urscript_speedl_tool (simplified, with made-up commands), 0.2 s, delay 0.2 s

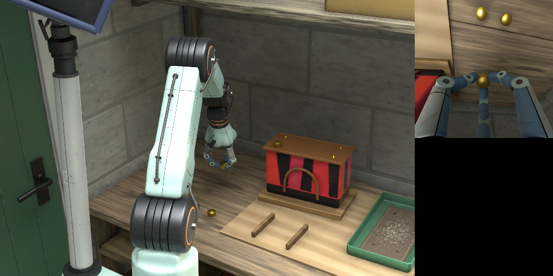R 9 865 1601, 6 99 16, -56 -10 82, 21, tips 0 -19 145, 16 9 145, -16 9 145. Base. Camera 990, -2 44 90, 100 5 0

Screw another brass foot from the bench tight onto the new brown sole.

speedl(in_tool([-0.156, -0.118, -0.171, 0.00, -0.28, -1.86]), a=5)
rq_move(243)
set_thumb([0.000, 0.000, 0.000])
set_index([0.000, 0.000, 0.000])
set_middle([0.000, 0.000, 0.000])
set_base([0.000, 0.000, 0.00])
